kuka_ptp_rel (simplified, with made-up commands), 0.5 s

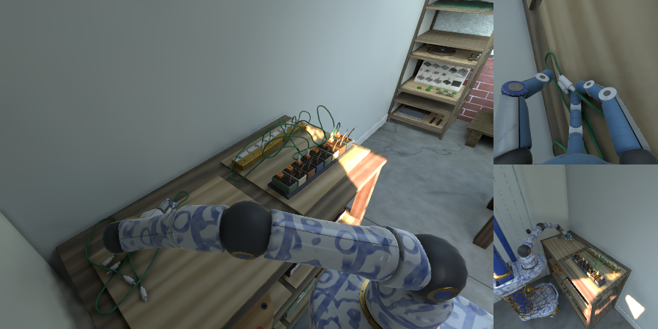R joints -42 69 -18 52 -35 66 -66, 678 196 875, 41 -62 -66, -28 61 -74, 26, tips 0 -46 149, 7 4 147, -7 4 146. Torso joints 521. Base. Camera 106 406 1537, 55 -55 -63, -72 -69 -3

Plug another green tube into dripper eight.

GRIP(16.2)
SET_thumb({thumb_x 0.0, thumb_y 12.5, thumb_z 0.0})
